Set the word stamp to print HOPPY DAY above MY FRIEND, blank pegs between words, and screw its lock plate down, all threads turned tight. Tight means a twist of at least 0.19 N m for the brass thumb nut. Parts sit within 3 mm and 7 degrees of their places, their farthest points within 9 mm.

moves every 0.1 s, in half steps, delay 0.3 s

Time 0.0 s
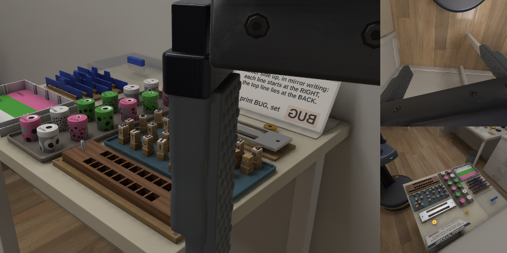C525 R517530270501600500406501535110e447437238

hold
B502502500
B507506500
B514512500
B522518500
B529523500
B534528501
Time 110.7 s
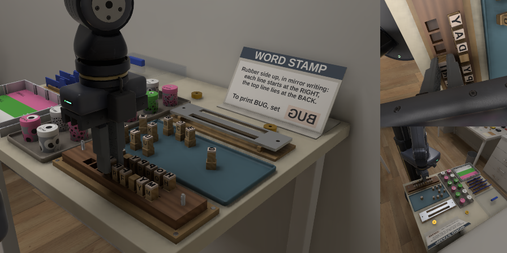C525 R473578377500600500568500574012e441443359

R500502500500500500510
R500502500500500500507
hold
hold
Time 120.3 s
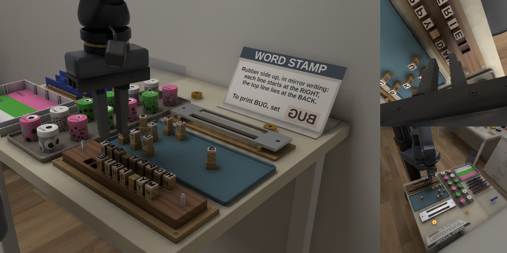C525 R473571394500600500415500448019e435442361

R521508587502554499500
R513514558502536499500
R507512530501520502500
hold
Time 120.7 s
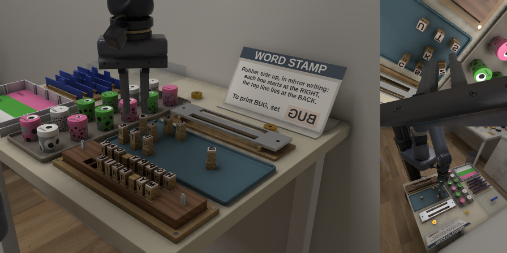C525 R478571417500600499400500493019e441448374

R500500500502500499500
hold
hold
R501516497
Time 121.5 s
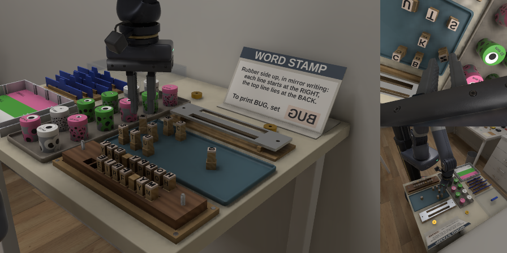C525 R479576423500600500400500505019e444452381

hold
hold
R499498498500502500490
hold
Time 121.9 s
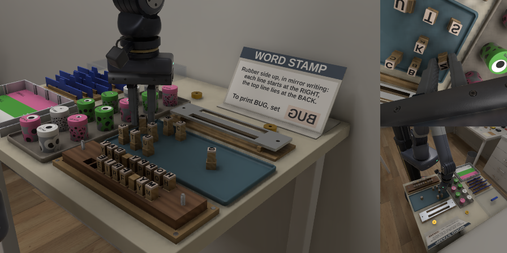C525 R479581423500600500400500505019e446455383

R499498498500500500500
hold
R500494500
R500470500500500500497
R501444497500498500497
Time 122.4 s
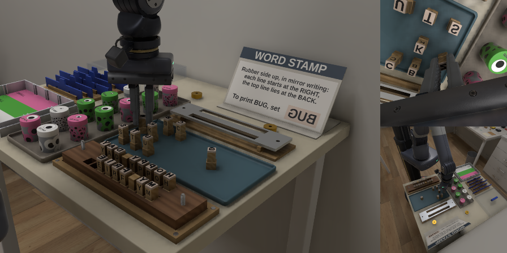C525 R479581423500600500400500506012e446455383

R496442486500492500497
R490452469500482500500
R479472439500464500500
R471490412500446500500
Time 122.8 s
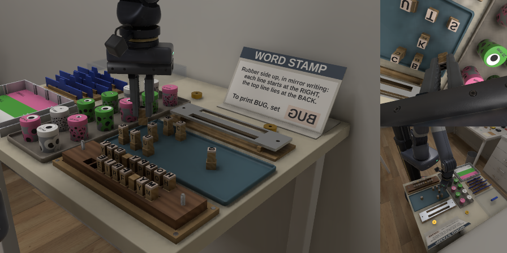C525 R479574423500600500400500505012e444452380

R467498401500436500500
R465500395500434500500
R464500398501434502500
R468500407500440500500
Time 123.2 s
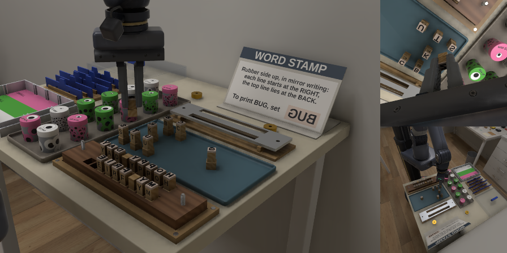C525 R475568411500600500402500479012e437445370

R477504431500456500500
R486508460498474501500
R494508483498488501500
hold
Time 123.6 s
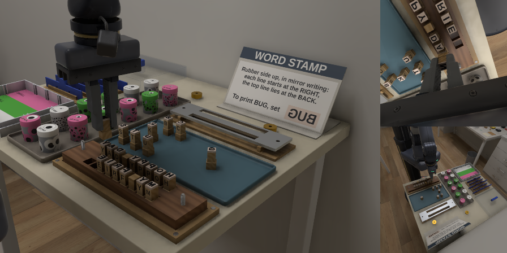C525 R468568389500600501424500436012e430440357

hold
hold
hold
hold
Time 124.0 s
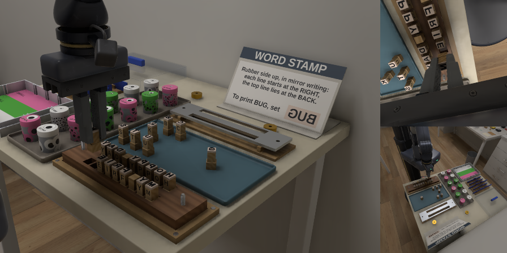C525 R466569383500600500432500427012e430440355

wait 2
R502516499
R502530499
R502528499
R502518499
R499514498
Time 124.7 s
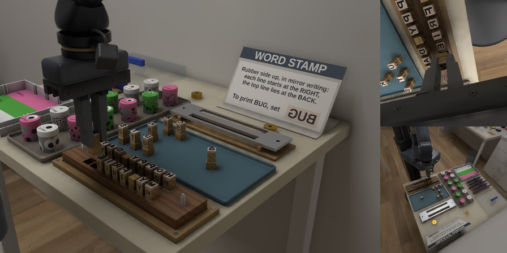C525 R466572383500600500432500427012e431440356

R500510500
R500510500
R500512500
R500514500
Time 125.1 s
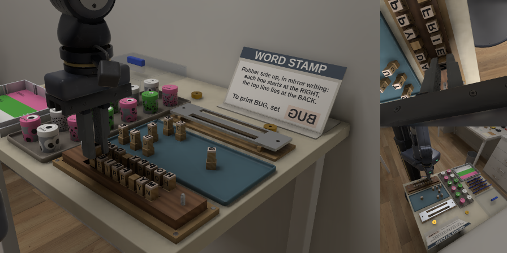C525 R466576383500600500432500427012e436442360

R500512500
R499508498
hold
hold
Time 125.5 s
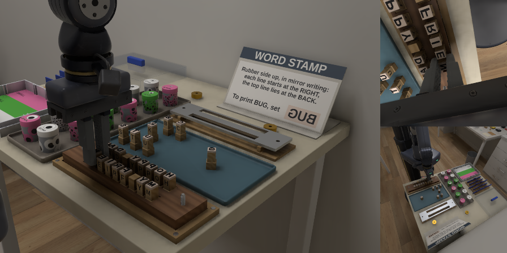C525 R466579383500600500432500427012e438443362

R499500498500500500510
R499500498500500500507
hold
R500500500
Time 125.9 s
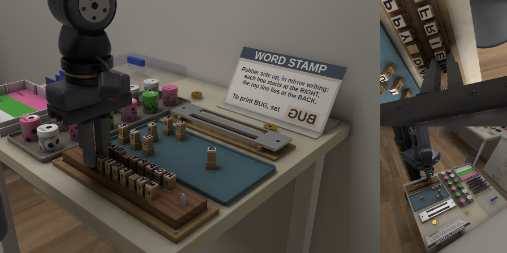C525 R466579383500600500432500427012e439443362

R500488500
R500466500
R506456499500502500500
R514466502500508500500
R534482506500520500500
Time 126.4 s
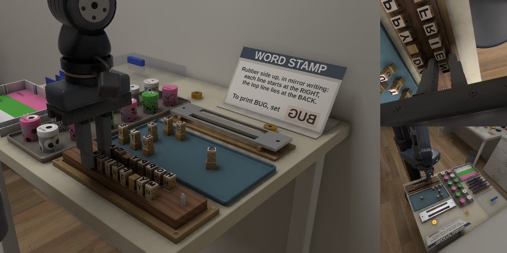C525 R466578383500600500432500427019e438443362

R561494509500538500500
R583500512500550500500
R591500515498556501500
R593500516498558501500
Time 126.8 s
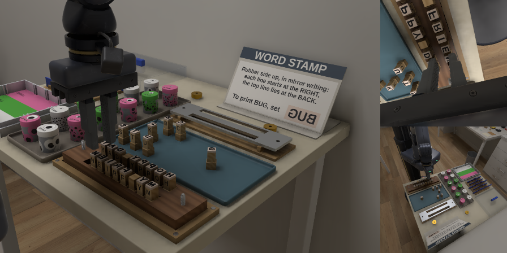C525 R470571384500600500427500432019e434441358

R593500515499558498500
R590502514499556498500
R587504513499554498500
R569508512500542500500
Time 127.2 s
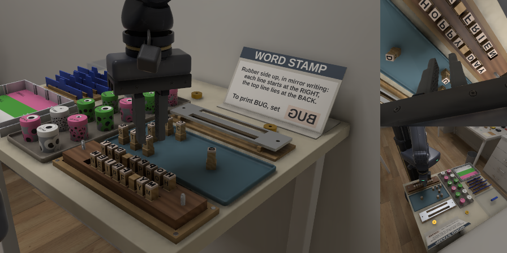C525 R489571387499600500405499467019e445445361

R543512507502526499500
R519510502501514497500
R506504499
R500500500
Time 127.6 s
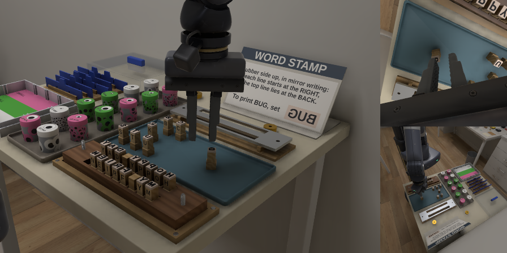C525 R508572390499600500400499506019e456452364

hold
hold
hold
hold
hold
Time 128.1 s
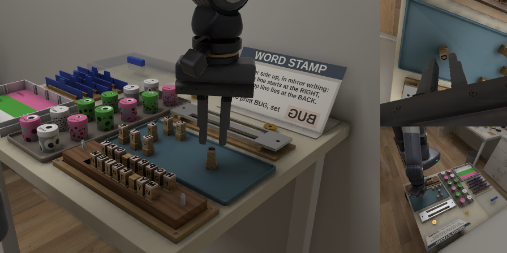C525 R510574390500600500401500512019e458453365

R497498499
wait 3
R500514500
R499530498
R497534499
R497526499
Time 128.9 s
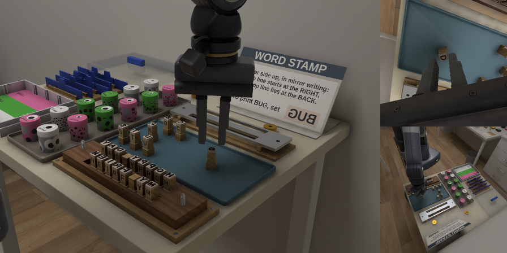C525 R510574390500600500401500512019e458453364

R500514500
hold
hold
hold
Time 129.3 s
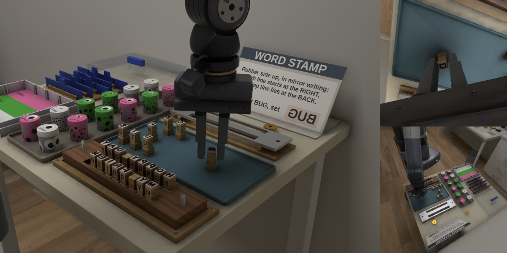C525 R510581390500600500401500512019e462456366

R499498498500500500490
hold
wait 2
R498484501
R498454501
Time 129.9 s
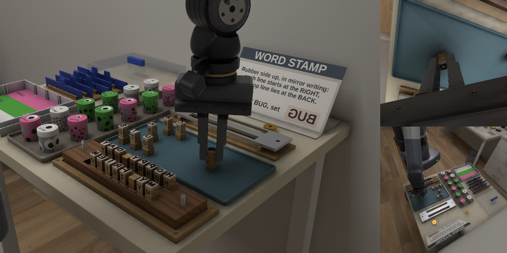C525 R510581390500600500401500512013e462456366

R493440499500496500500
R484448499500492500500
R463464497500478500500
R433482493500462500500
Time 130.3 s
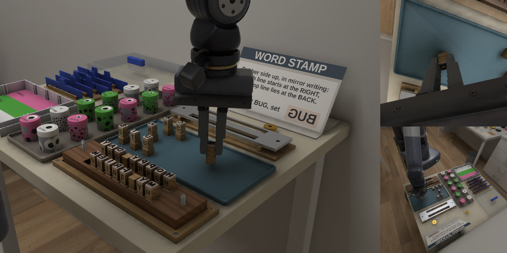C525 R510576390500600500401500512012e459454365

R410494491501450502500
R401498491501444502500
R401498491500444500500
R399498491500442500500
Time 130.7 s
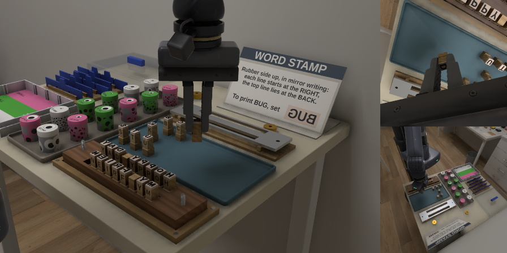C525 R502568389501600500400501495012e450448362

R404500492500444500500
R407502490501448502500
R426504492501458502500
R454506495500474500500
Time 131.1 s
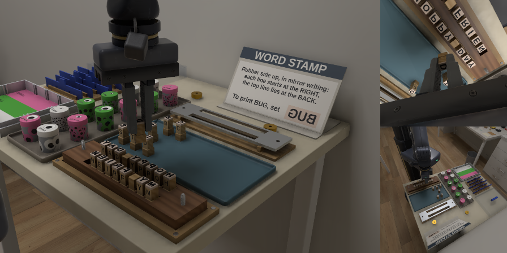C525 R480568388500600500412500453012e437442359

R477508497498486501500
hold
R500500500501500502500
hold
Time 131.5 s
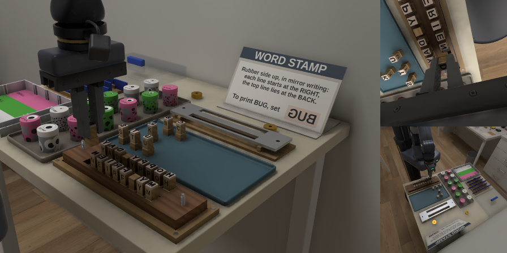C525 R464569386501600500431501428012e428439356

hold
R501516502
R501530502
R501528502
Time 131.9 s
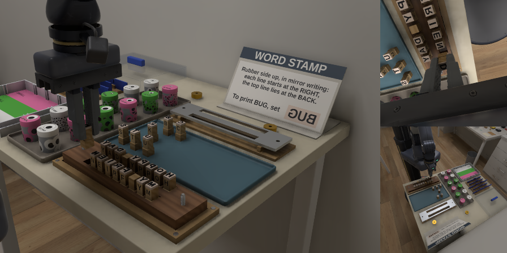C525 R463569386500600500432500427012e428439356

R500520500
R499514498
R502510499
R499510498
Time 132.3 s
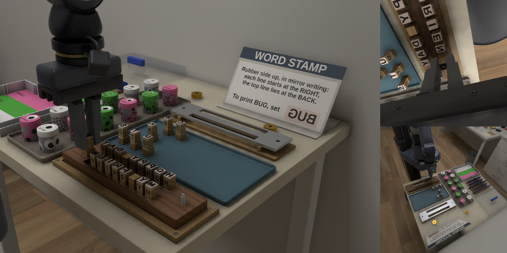C525 R463574387500600500432500427012e432441360

R500514500
R500520500
R500522500
hold
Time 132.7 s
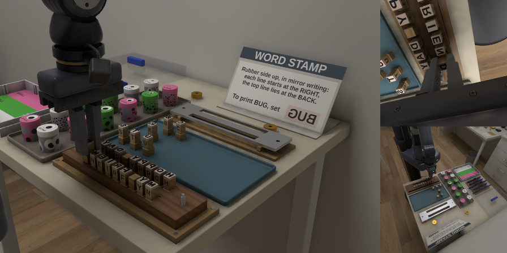C525 R463576387500600500432500427013e434442362

hold
R500506500
R500492500
R500478500
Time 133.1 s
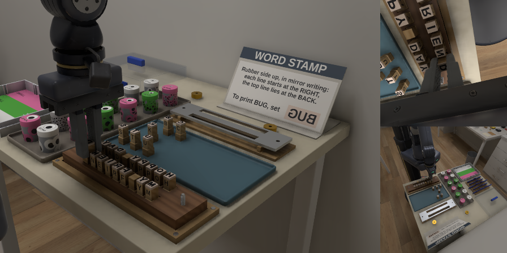C525 R463577387500600501432500427013e435442362

R500466500
R499470498
R499480498
R500490500
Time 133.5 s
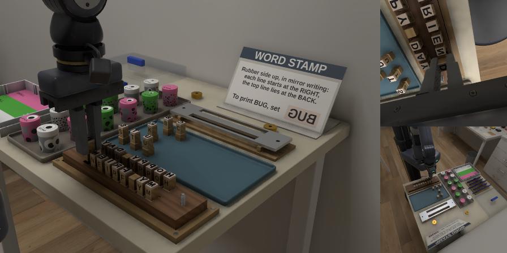C525 R463575387500600500432500427012e433442361

hold
hold
hold
hold
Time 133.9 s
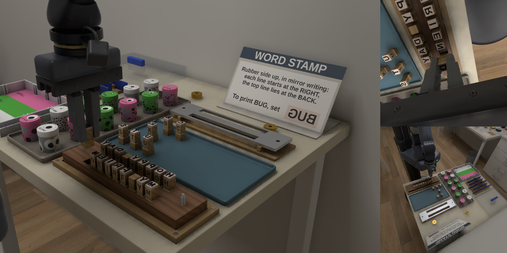C525 R463570386500600500432500427012e429440357

hold
R502500499
hold
hold
R500500500
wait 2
R500500500497500497500
R500500500495500494500
R499500498494500492500
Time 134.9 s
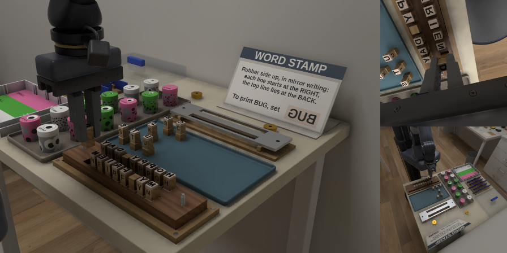C525 R463570387500600500432500427012e429440357

R501500497495500494500
R502500499496500495500
R500500500
hold
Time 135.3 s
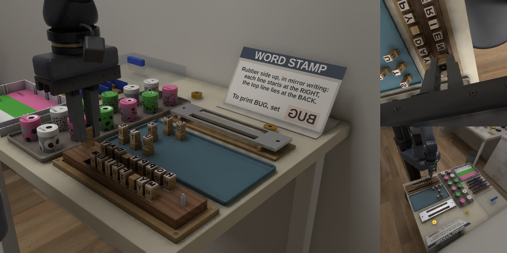C525 R463570386504600496432500427012e429440358

hold
R499514498
R499528498
R500528500
R500520500
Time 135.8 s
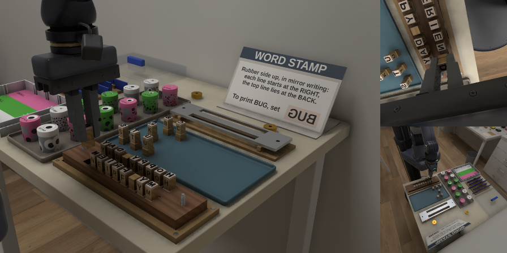C525 R463570387506600495432500427012e428440358

R499514498
R499510498
R500510500
R500512500
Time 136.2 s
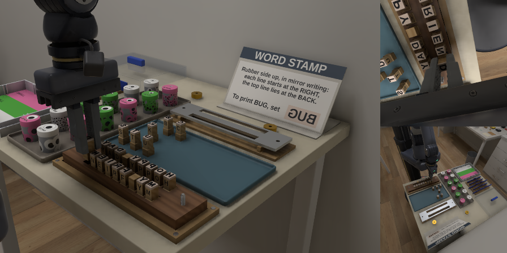C525 R463576387506600495432500427012e433442363

R500514500
R500514500
hold
R499502498
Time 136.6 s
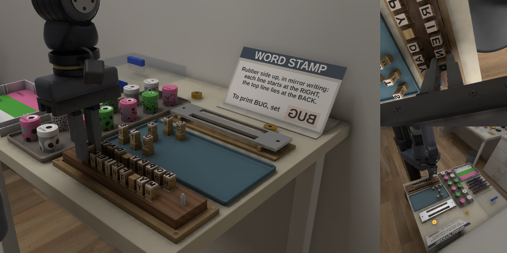C525 R463579387506600495432500427012e435443365

hold
hold
R499502498500500500510
R499502498500500500509
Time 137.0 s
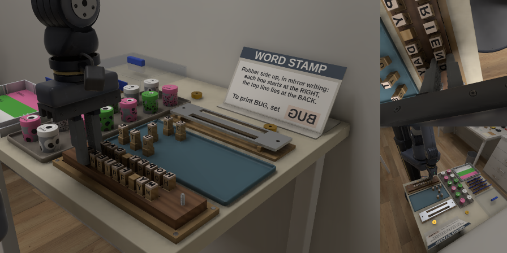C525 R463580387506600495432500427012e436444366

hold
R503502501
R503496501
R503484501
R500472500
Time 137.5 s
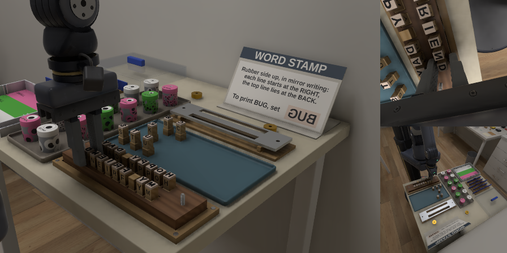C525 R462580386506600495432500427021e436444366

R499466498
R499474498
R500488500
hold
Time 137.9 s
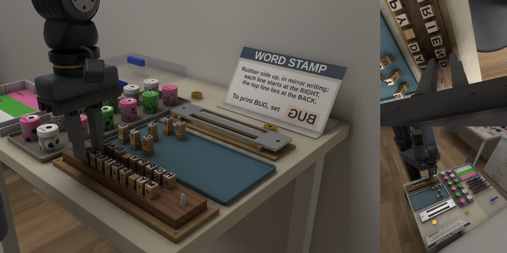C525 R463577387506600495432500427021e433442364

hold
hold
R511484506501500502540
R530472517501500502540
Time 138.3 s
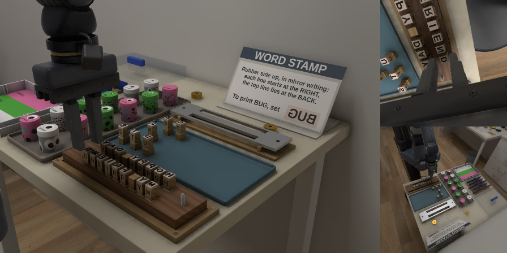C525 R463574387506600495432500427021e431441361

R558478535501500502540
R583490550501500502538
R594498556502500504500
R595498558503500503500
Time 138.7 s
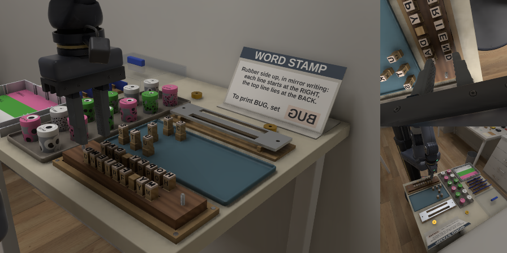C525 R466570388505600495432500427034e430440360

R598500560
R597500559503500501500
R596500559503500503500
R597500559
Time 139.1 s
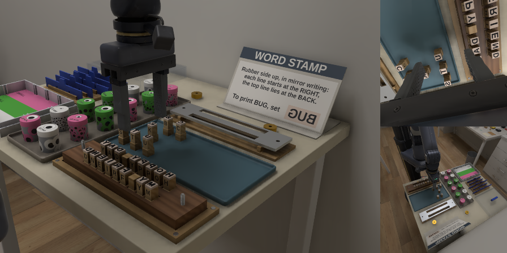C525 R485569400503600497432499427070e442446367

R595500558503500501500
R589500554503500501500
R564498539
R539498522502500499500
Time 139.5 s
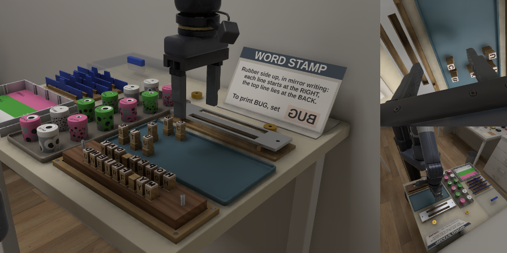C525 R507569413501600498432499427072e455455375

R516498510
R503498503502500499500
hold
hold
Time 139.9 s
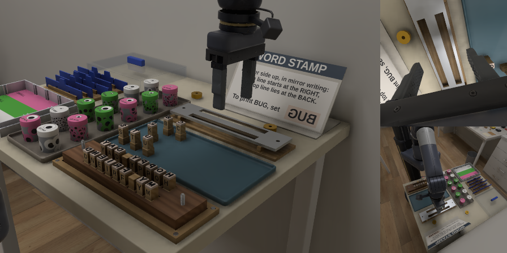C525 R522569422499600499432499427072e464465380

hold
hold
R497498497
hold
hold
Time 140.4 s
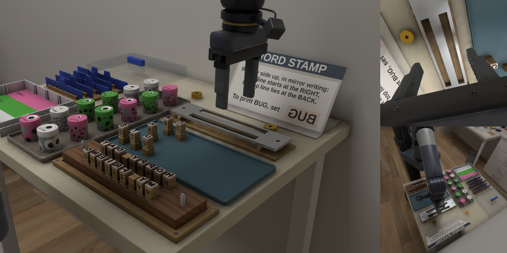C525 R522569422500600500432500427072e465465380

hold
R499520498
R498542496
R498550496
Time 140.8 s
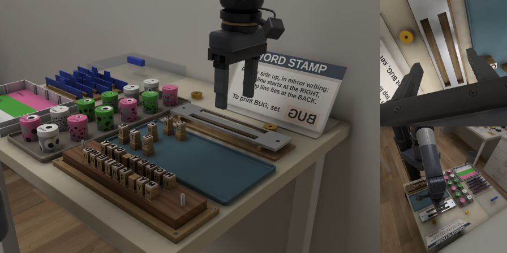C525 R522569422500600500432500427072e464465380

R499542498
R500528500
R500514500
R497508499
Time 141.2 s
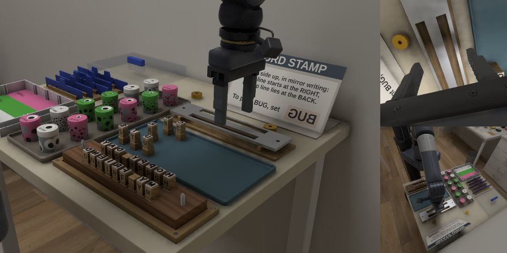C525 R522578422500600500432499427072e467468382

R497504499
hold
hold
R499498498500500500478
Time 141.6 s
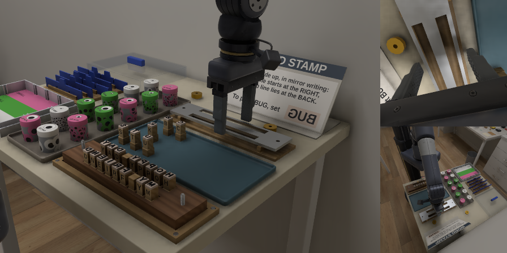C525 R522582422500600500432500427072e468470383

hold
hold
hold
R499496498
R499480498500500500493
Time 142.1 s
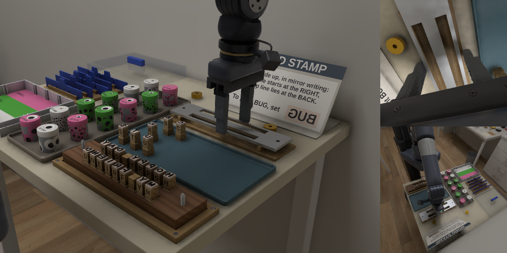C525 R522582422500600500432500426058e468470383

R499460498502500499504
R494452492
R485454481500500500500
R467470462
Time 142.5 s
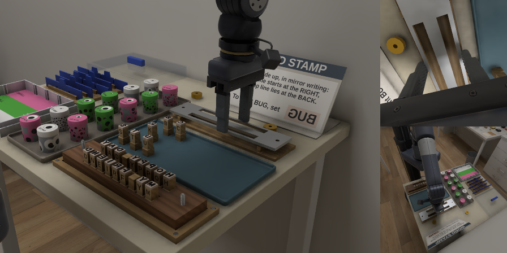C525 R522580422500600499432499426057e468470383

R453488445
R443498434
R441498430
R441498430
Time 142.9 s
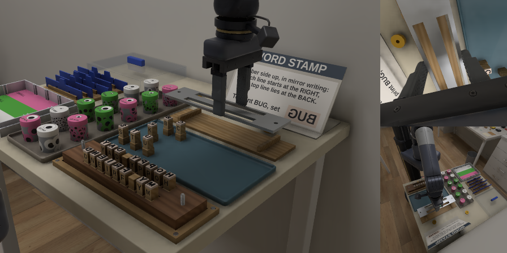C525 R518571418500600500432500427057e463462378

R441498430
R441498430
R441498430
R441498430
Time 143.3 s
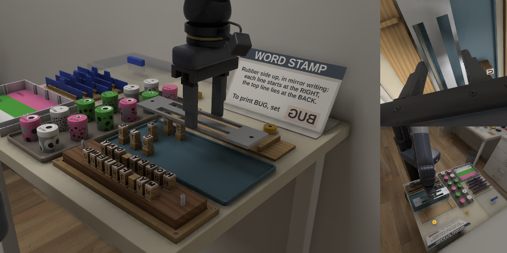C525 R506571403500600500432500426057e455453370

R445498433
R445500433
R447502438
R463508458
